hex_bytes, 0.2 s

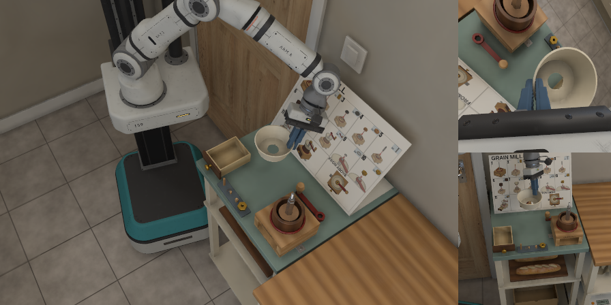R 182 1026 768, -32 91 -28, -95 -31 8, 4. Base. Camera 1224, 0 81 58, 100 0 0

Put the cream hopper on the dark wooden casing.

A2C7EC73186A8816BAFFF800800800
